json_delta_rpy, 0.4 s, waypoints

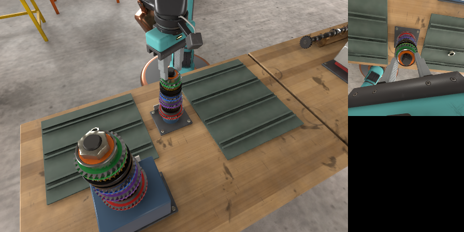R 649 -293 222, 0 0 -100, 42 -91 0, 41. Camera 1014 -424 559, -54 21 -82, 34 94 1

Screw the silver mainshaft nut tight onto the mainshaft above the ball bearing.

{"arm": {"position": {"x": -0.9, "y": 0.4, "z": 3.8}, "rotation": {"roll": 0.0, "pitch": -0.2, "yaw": 0.0}}}
